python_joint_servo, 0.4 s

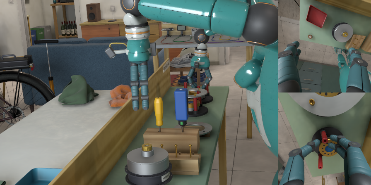R joints 73 116 -99 104 105 -50 11, 290 -592 88, 8 -2 -100, 97 -24 8, 23, tips 0 -21 145, 12 22 147, -12 16 145. L joints 106 83 -81 82 -73 100 -67, 477 402 330, -1 0 -100, 0 -100 0, 126, tips 0 75 145, 12 -74 147, -12 -74 147. Torso joints 481. Base. Camera 385 1495 637, 9 -96 -26, -100 -7 -7
right.servo_j([1.269, 2.019, -1.730, 1.807, 1.833, -0.876, 0.198])
right.gripper.move(0.023)
right.move_thumb(0.000, -0.021, 0.145)
right.move_index(0.012, 0.022, 0.147)
right.move_middle(-0.012, 0.016, 0.145)
left.servo_j([1.851, 1.447, -1.415, 1.435, -1.268, 1.753, -1.164])
left.gripper.move(0.126)
left.move_thumb(0.000, 0.075, 0.145)
left.move_index(0.012, -0.074, 0.147)
left.move_middle(-0.012, -0.074, 0.147)
torso.move(0.481)
base.move(0.000, 0.000, 0.000)

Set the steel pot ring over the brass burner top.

right.servo_j([1.276, 2.032, -1.716, 1.815, 1.834, -0.896, 0.199])
right.gripper.move(0.028)
right.move_thumb(0.000, -0.023, 0.145)
right.move_index(0.012, 0.022, 0.146)
right.move_middle(-0.012, 0.021, 0.146)
